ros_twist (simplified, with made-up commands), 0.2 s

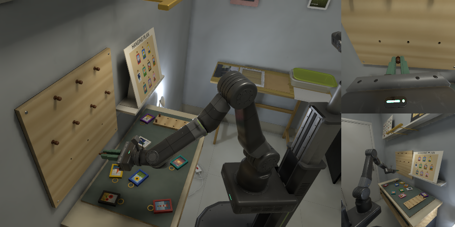R 734 34 232, 95 -28 -16, -27 -96 8, 11. Base. Camera 574 741 953, -10 -80 -59, -100 8 6

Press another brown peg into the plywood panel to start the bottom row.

twist: {linear: {x: 0.138, y: 0.167, z: 0.045}, angular: {x: 0.02, y: -0.38, z: -0.21}}
gripper: {position: 0.000}
cmd_vel: {linear: {x: 0.000, y: 0.000}, angular: {z: 0.00}}
